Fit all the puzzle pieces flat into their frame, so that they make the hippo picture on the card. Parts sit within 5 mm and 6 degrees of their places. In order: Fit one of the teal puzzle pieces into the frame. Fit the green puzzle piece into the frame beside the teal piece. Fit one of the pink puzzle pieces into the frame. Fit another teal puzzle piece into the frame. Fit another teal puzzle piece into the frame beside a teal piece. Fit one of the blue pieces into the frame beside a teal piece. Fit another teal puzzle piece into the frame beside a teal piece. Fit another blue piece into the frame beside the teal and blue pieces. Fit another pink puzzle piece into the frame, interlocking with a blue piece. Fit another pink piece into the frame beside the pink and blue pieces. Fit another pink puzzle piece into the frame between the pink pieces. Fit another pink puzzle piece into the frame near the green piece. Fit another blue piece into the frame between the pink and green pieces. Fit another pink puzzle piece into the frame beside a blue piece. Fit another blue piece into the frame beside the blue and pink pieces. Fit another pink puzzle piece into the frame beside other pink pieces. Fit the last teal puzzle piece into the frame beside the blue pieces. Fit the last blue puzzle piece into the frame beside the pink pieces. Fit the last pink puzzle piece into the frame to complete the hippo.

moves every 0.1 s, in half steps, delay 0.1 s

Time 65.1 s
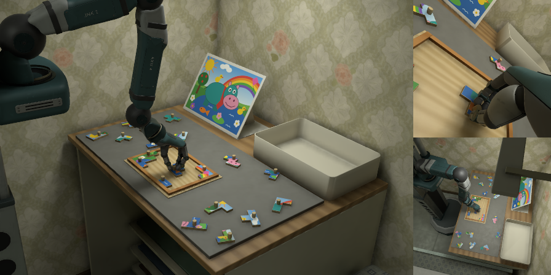C527 R476704594501600498591500542007t515536625i521560625m504557625e460564583

Rt500500499i500501500m500495500
R500496500t501507498i500496499m500500499
R496476501
R484456501
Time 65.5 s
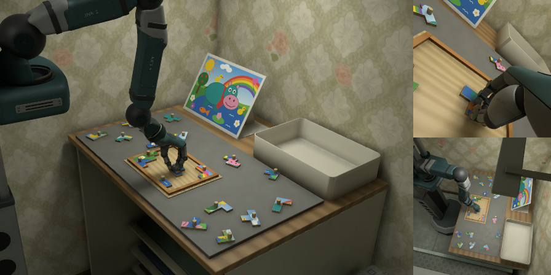C527 R476704594501600498591500542004t515537625i521560626m504553626e460563583

R452456506502494500500
R420468512502490500500t500505499m500499500
R407490513503488503500
R414510512503488503500
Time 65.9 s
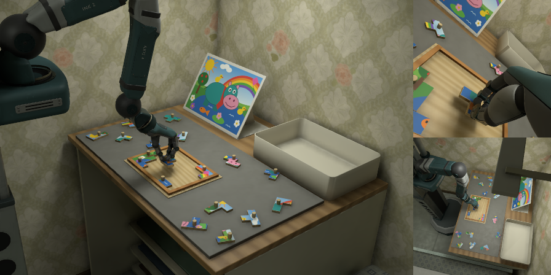C527 R466695595501600500589500545003t515539625i522560626m504555625e456556586

R445526509i499494498
R479534504
R498522502t501506498
R500506502i500495498
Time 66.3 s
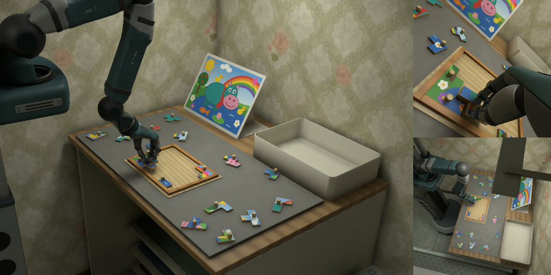C527 R454700597500600501587500550003t515539625i521560626m504554625e455563593

R500500502
hold
hold
R501500496508510500500
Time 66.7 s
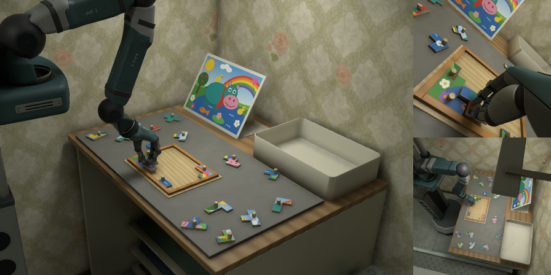C527 R454701597499600501587500550003t515539625i522560626m504554625e455564593

R499502494515518499500
R499508496511512498500
R500512498
R502512500
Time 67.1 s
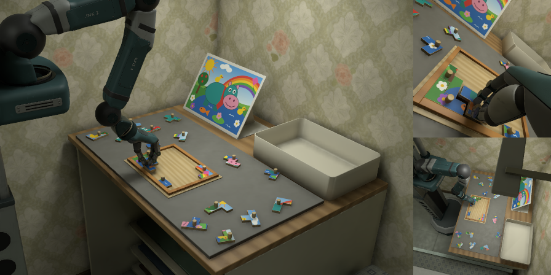C527 R453701596500600508590496542003t515539625i522560626m504554625e456568593

R500510500
R496508499
R494506501
R496504501
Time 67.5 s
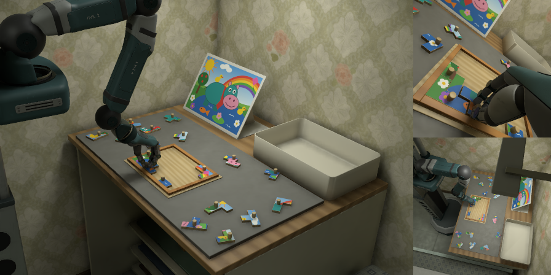C527 R453704597501600508591496542003t515539625i522560626m504554625e457571593

Rt502505499
R500502500
hold
hold
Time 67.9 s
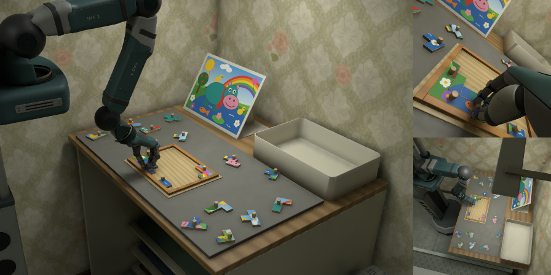C527 R453704597501600508590496543003t515539625i522560626m504554625e457571593

R500502500500500498500t501504499i499496499
R498502500501500496500t500501500i500499500
Rt500499500i500501500m500501500
R500500500t500497500i500503500m500504500
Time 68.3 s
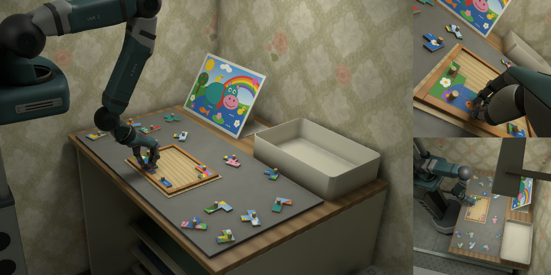C527 R453704597502600509590495543003t515539625i522560626m504554625e457572594

R500496500500500500500t500494500i500505500m500506500
R500490502t500484499i500513499m500514500
R501476513500496500500t500488499i500509499m500511500
R504466529498490500500t500492499i499502499m500507500
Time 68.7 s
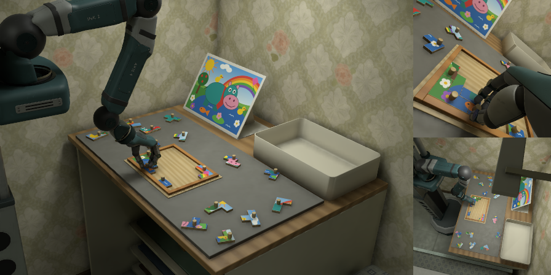C527 R453703597502600509590494543015t515533625i522566626m504561625e457571594

R507474565496480501500t500498500i499497500
R510488598494470501500
R510496615494468501500t500501500
R510498619494470501500
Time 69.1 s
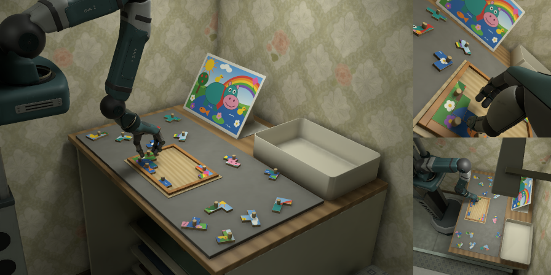C527 R455698613500600506581496558028t515525624i521568625m504568625e446560603

R509498614494472501500
R508500608494474499500
R505510585496480499500
R502516558498488500500
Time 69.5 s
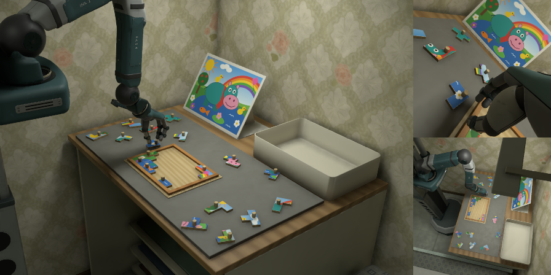C527 R457698634500600501569499572027t515526624i521568625m504568625e439558610

R500512529
hold
hold
hold
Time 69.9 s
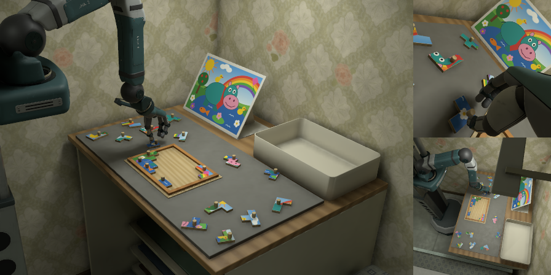C527 R457701642500600500565500576027t515526624i521568625m504568625e437560613

R500506500t500504500i500496500m500495500
R502512500
R502516500t500504500i500496500
R500516498t500504500i500496500m500495500
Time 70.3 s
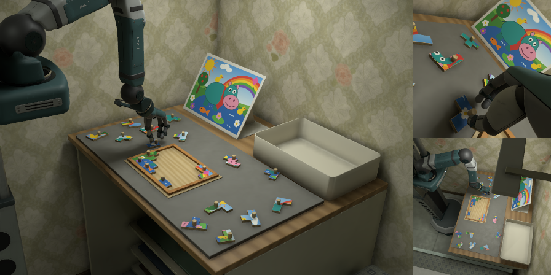C527 R457702642500600500565500576021t515529624i521565625m504564625e438562613

R500514498i500496500m500495500
R500510500t500503500i500496500m500495500
Rt500504500i500495500m500495500
Rt500504500i500495500m500495500
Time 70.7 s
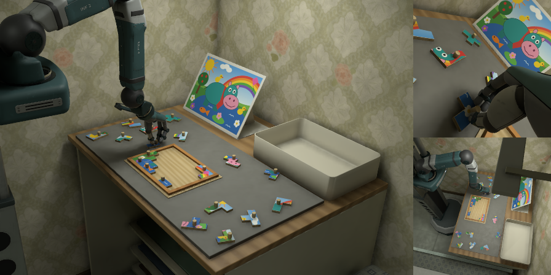C527 R457705642500600500565500576012t515533624i521560625m504558625e438565614

Rt500504500i500495500m500495500
Rt500499500i500498500m500495500
Rt500502499i500498499m500500499
Rt500504499i500497499
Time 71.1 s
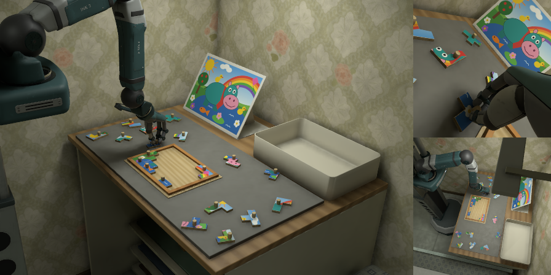C527 R457705642500600500565500576006t515535625i521557626m504553625e438565613

Rt501506499m500500499
Ri500497499
hold
Ri500496499
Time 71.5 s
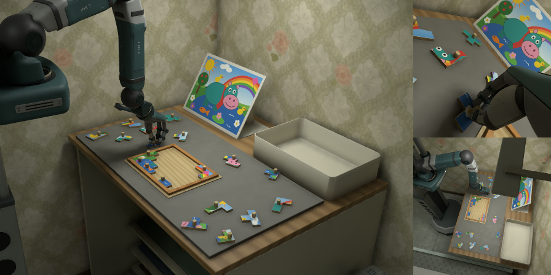C527 R457705642500600500565500576004t515536624i521557626m504553624e438565614

hold
R500496500
R500472498
R504448493497496497500
R513440468486482489500
